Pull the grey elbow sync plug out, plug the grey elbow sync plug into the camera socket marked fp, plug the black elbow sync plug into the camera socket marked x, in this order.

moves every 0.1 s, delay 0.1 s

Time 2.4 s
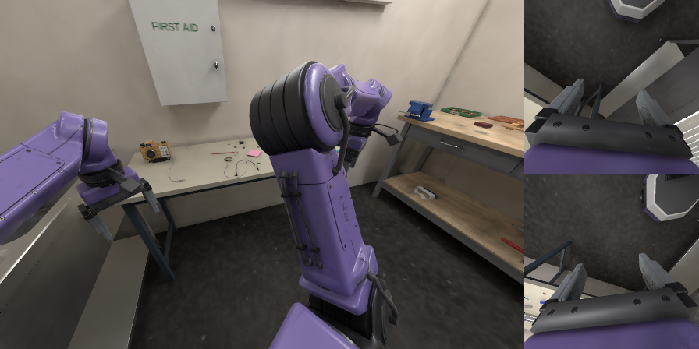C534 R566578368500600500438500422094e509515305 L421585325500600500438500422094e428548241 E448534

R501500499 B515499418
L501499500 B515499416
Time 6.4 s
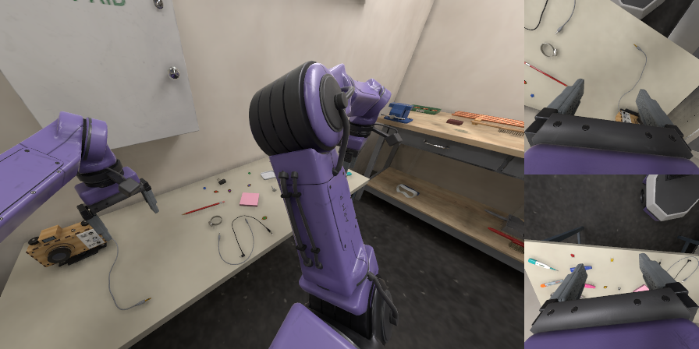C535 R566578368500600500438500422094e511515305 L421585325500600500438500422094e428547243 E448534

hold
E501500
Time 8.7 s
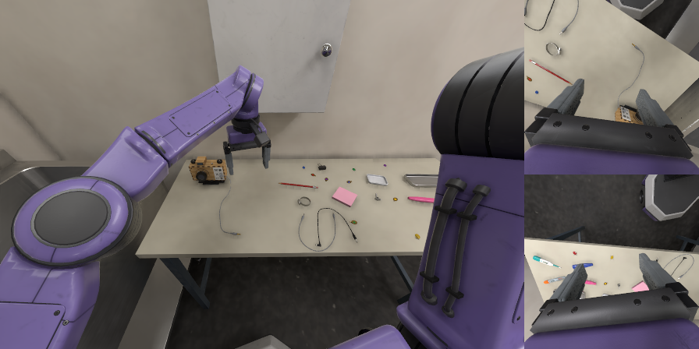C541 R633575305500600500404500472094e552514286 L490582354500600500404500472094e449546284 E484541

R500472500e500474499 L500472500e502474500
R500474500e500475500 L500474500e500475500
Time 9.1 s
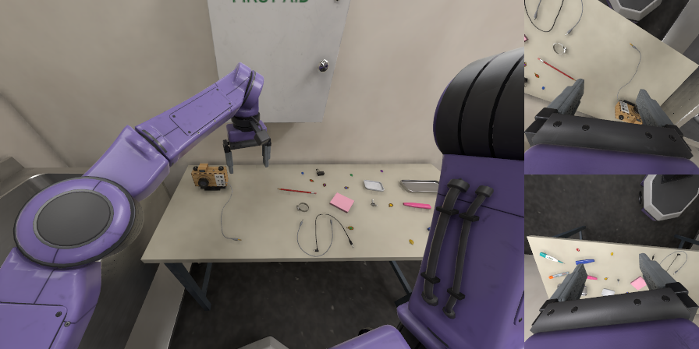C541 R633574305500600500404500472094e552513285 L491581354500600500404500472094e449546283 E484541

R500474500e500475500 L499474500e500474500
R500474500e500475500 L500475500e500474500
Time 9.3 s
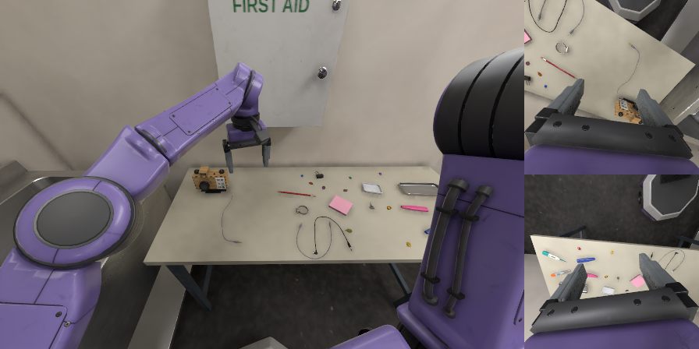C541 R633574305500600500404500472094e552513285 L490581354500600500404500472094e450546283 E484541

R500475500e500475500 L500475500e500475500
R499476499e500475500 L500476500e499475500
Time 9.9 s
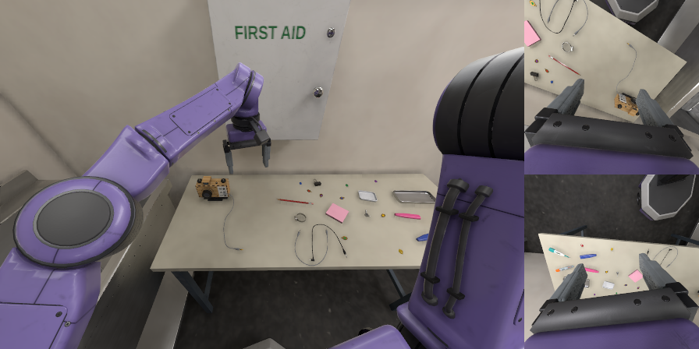C541 R633574305500600500404500472094e552513285 L490581354500600500404500472094e449546283 E484541

R500481500e500476502 L500481500e496476501
R500488500e500482502 L500488500e496483501
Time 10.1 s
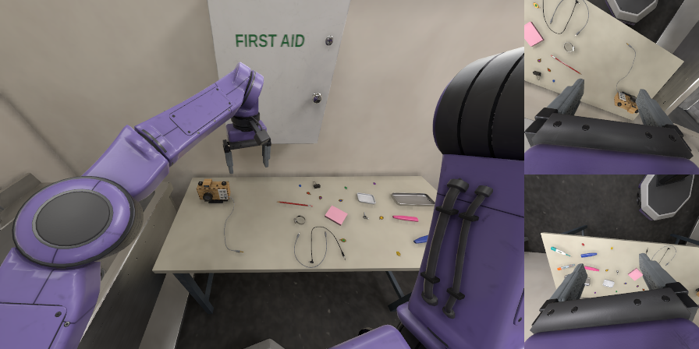C541 R633574305500600500404500472094e552513286 L490581354500600500404500472094e449546283 E484541

Re500491502
hold
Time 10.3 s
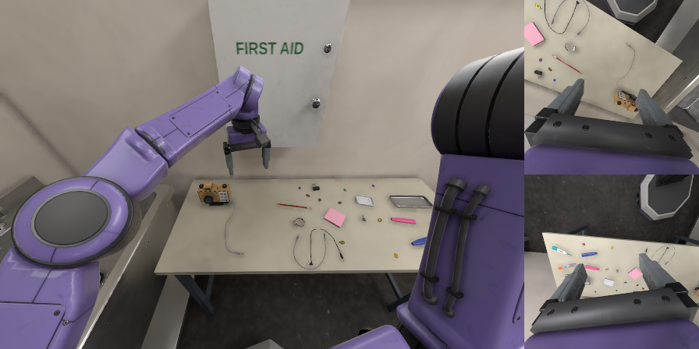C541 R633575305500600500404500472094e552513286 L490583354500600500404500472094e448545284 E484541

hold
hold
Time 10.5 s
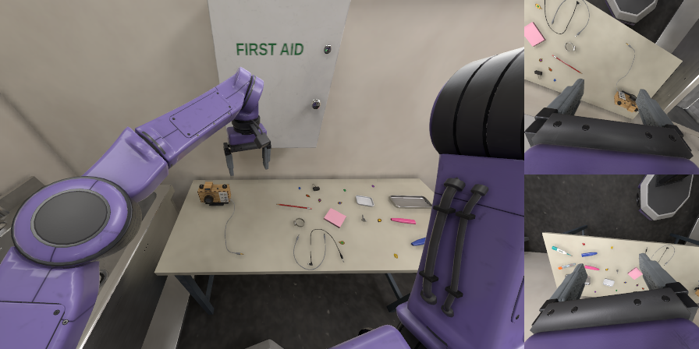C541 R633576305500600500404500472094e552513286 L491583354500600500404500472094e448545284 E484541

hold
hold
Re502496493
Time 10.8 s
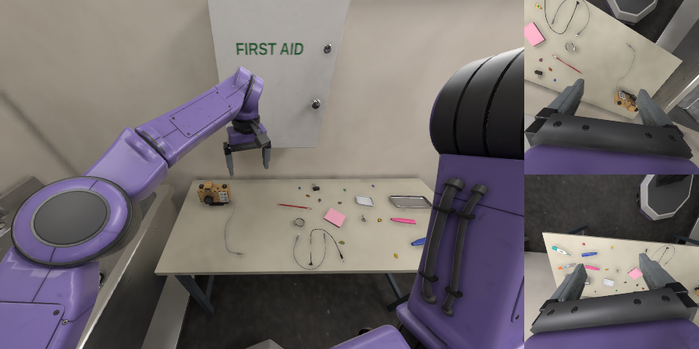C541 R633576305500600500404500472094e552513286 L491583354500600500404500472094e448545284 E484541

Re504493486
R499500500500500500460e505491482 L499500500500500500460
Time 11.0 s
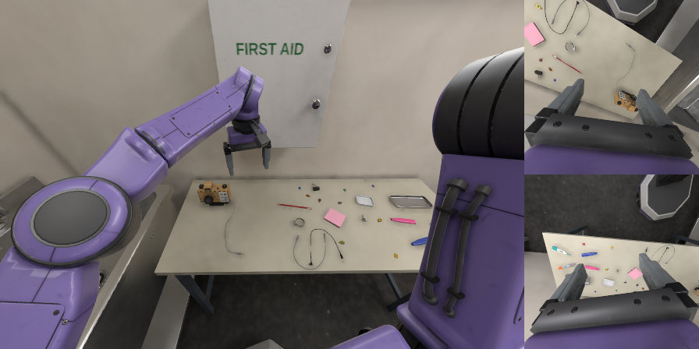C541 R633576305500600500404500472094e552513286 L491583354500600500404500472094e448545284 E484541

R492506504500497500460e497497493 L496505501503504504460
R483515510500493500460e485506509 L491513503506508509460
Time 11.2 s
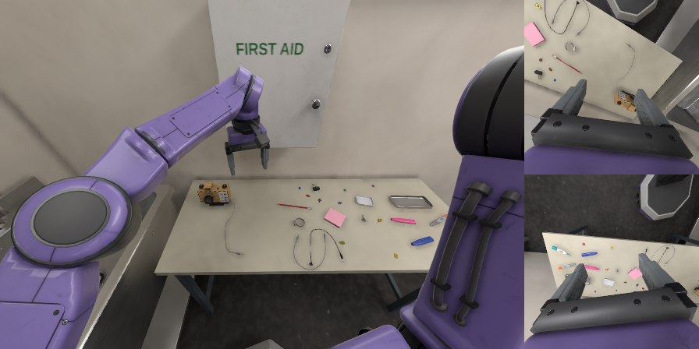C541 R633576305500600500404500472077e553511283 L490583354500600500404500472071e448545284 E484541

R472525518500488500461e475511517 L485522507511514515463
R463532524500484500500e471511513 L480529510514517519500
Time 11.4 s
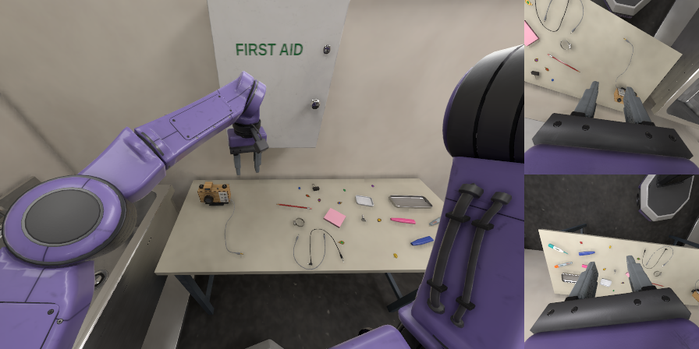C541 R630579308500600500405500467038e551511284 L489586355493600505403495478032e446545284 E484541

R458537527500482500500e471509507 L478532511515520521500
R457538526500482500500e473509504 L478532509516520522500
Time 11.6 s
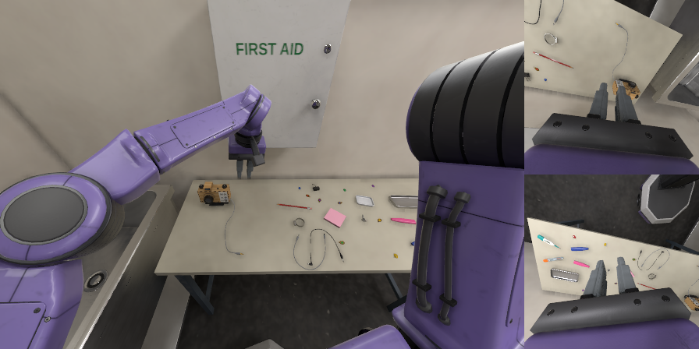C541 R625583311500600499408500461022e546513286 L486590356485598512402487485018e443544283 E484541

R458538525500482500500e477507501 L480531509516521522500
R458538526501482500500e481505499 L481530510516521522500
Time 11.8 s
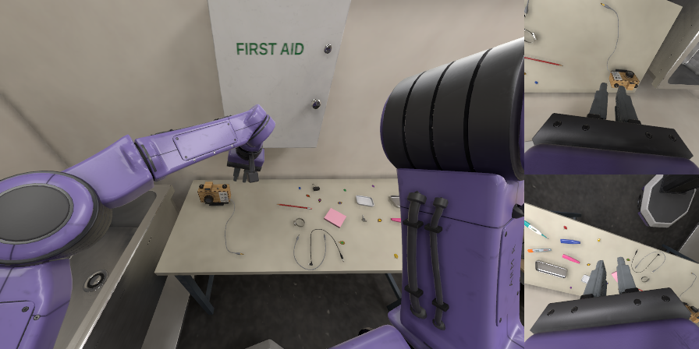C541 R616592316500600499415500448022e541515287 L481597359472592527404472498018e440543283 E484541

R457539526501481500500e483506499 L481530511516521522500
R457538526500481500500e483508502 L481530510516521522500
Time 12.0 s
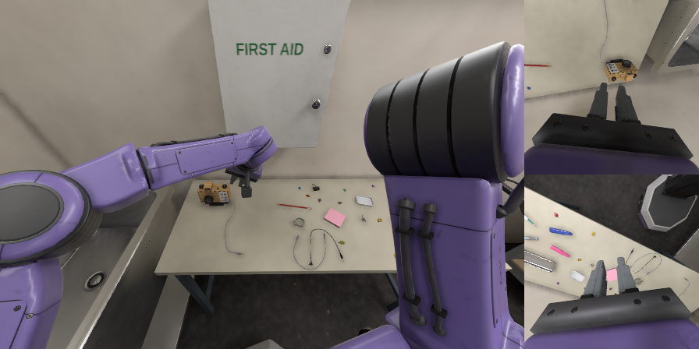C541 R608599321500600500421500439022e537516287 L478603361465585540409459507018e437542283 E484541

R456538521500482500500e485506499 L481530510516521522500
R454536515500483501500e489500493 L483528509516521521500
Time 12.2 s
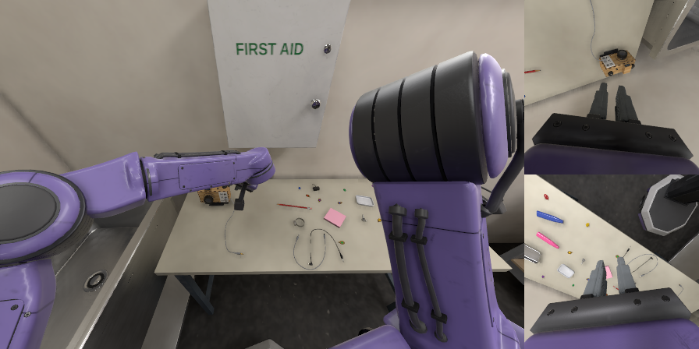C541 R601606326501600499429500430022e534518287 L474608362460575553417446513018e435542282 E484541

R451535505501483501500e495493483 L485527509515522520500
R449534497501483501500e501488477 L487525508514524518500
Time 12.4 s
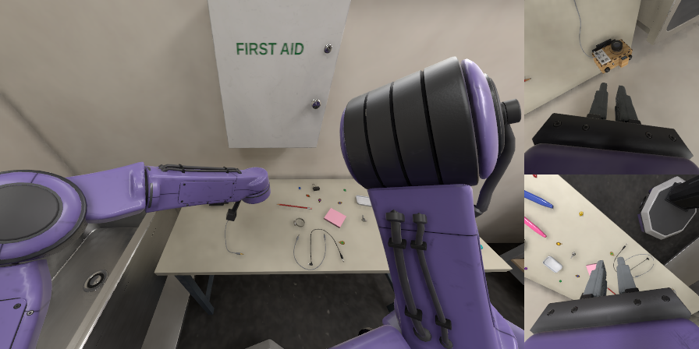C541 R595611328501600499434500424022e532518287 L472612364458566562424437516018e435542282 E484541

R447533493501484500500e503488477 L489524508513527517500
R447533492501484500500e504490481 L490523507512528516500
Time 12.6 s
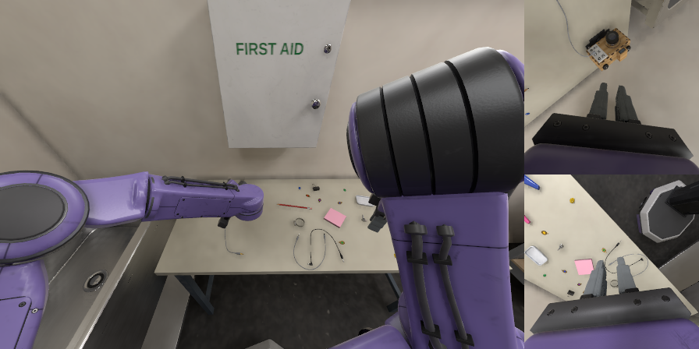C541 R583619328500600499445500417022e531517283 L469617366462553576438425522018e434542282 E484541

R446533492500484500500e507492487 L491523507511529515500
R447534492500484501500e510493493 L492524507510529515500
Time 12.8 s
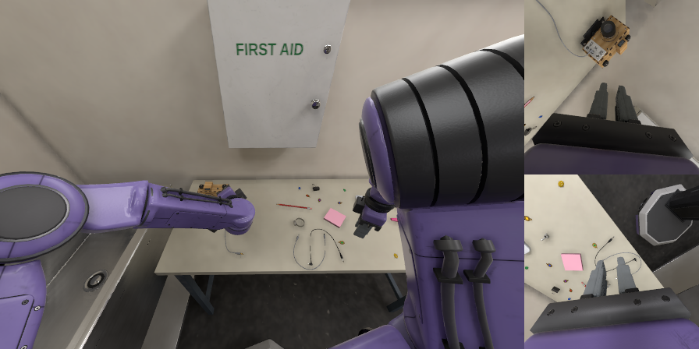C541 R576623327501600500451500413022e531515280 L468621367469546583447419525018e433542283 E484541

R447533492500484501500e511495499 L493524507510529515500
R447533492501484501500e505500505 L494524506511529515500
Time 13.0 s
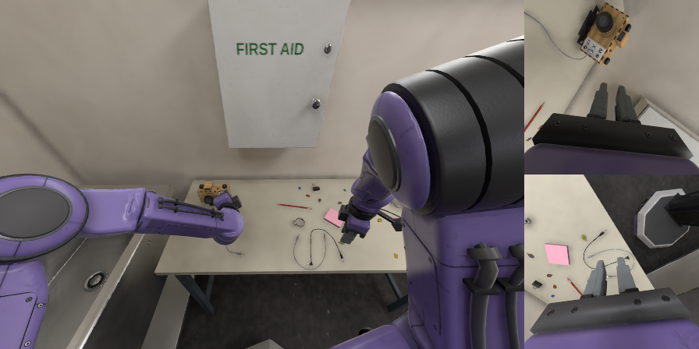C541 R567630325501600499460500408022e533514278 L466625368481538590459413528018e431544283 E484541

R448533492500484501500e502504511 L493523505511529515500
R450534492500485501500e502507517 L493524504511529515500
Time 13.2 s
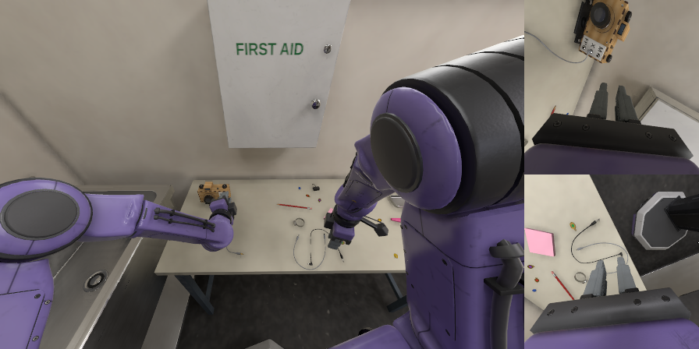C541 R555637323501600500472500404022e534514279 L465630370497529596476407528018e429546284 E484541

R459535494500488501500e503511524 L492523504511529515500
R471536496501491501500e503514530 L493524504512529515500
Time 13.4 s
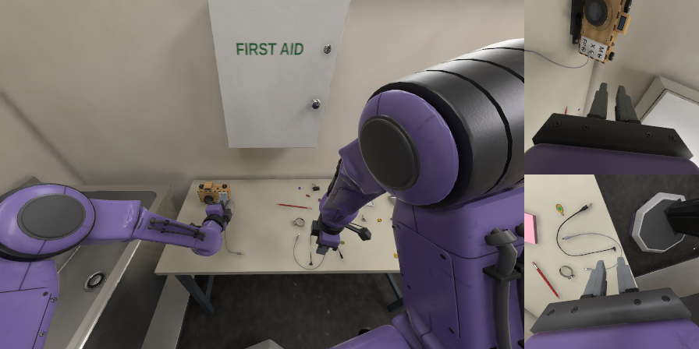C541 R547643322501600500481500402022e533515281 L464634370512523597490404525018e427549285 E484541

R485534498e505516532 L494524503512529515500
R494529499500498501500e507515530 L494525502511529514500
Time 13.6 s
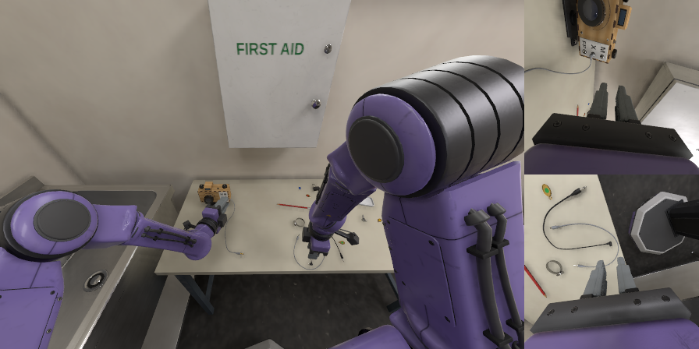C541 R542650321501600500486500401022e533517286 L463639371527519594503402519018e424554286 E484541

R499519500e507511520 L494526504510526513500
L494527507509522511500
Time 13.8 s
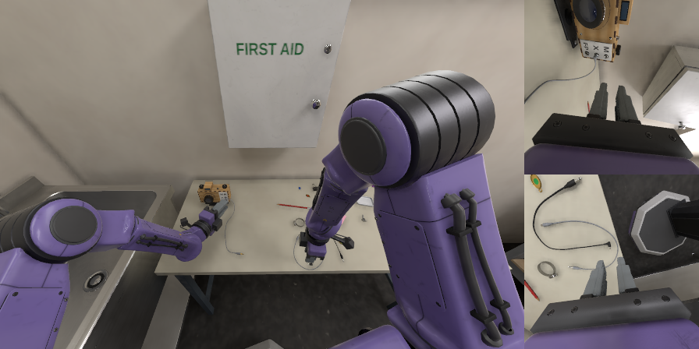C541 R541655321501600500487500401022e534520292 L462643371542516590514402511018e422559287 E484541

L495527512506515508500
L497525517503509505500
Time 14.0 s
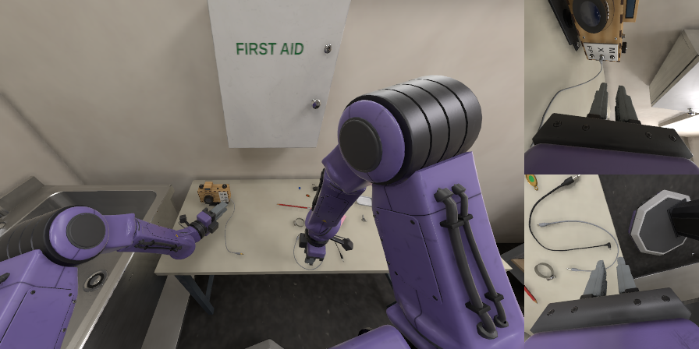C541 R541656321500600500487500401022e535522294 L461648373552514584521402503018e421565288 E484541

L499519519
L500512519
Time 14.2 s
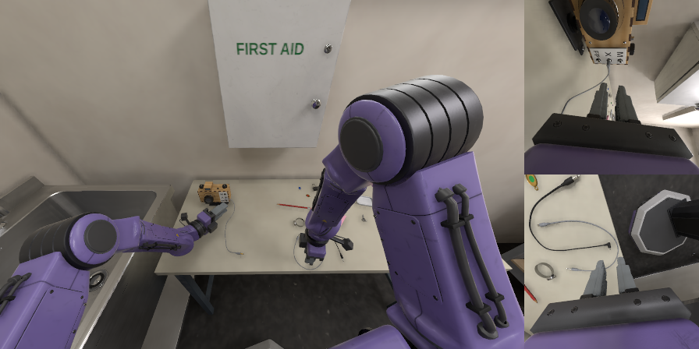C541 R541656321500600500487500401022e535522294 L460652375555514582524403501018e422571289 E484541

L500505513
R500500500
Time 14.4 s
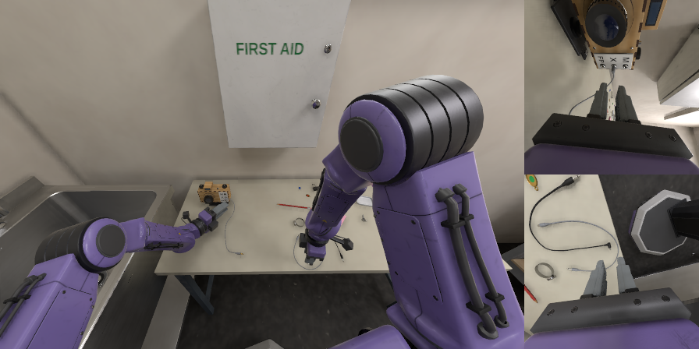C541 R541656321500600500487500401022e535521294 L460655379556514581524403500018e423575290 E484541

L500500502
hold
